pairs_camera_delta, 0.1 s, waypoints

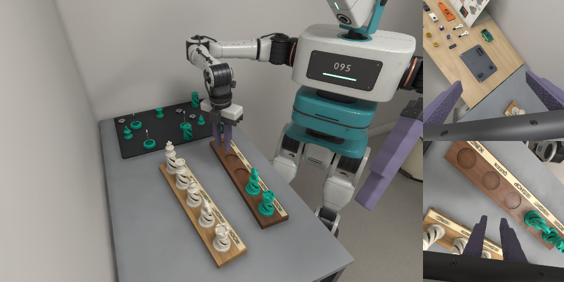R 40 17 875, 7 78 62, 81 32 -49, 26. L 260 99 331, -41 89 21, -91 -39 -13, 128. Camera 1506, -1 -79 -62

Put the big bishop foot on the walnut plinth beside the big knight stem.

R: position x=-38 y=-18 z=+28 rotation rx=+1.3 ry=+16.3 rz=+11.6 | L: position x=+0 y=+0 z=-1
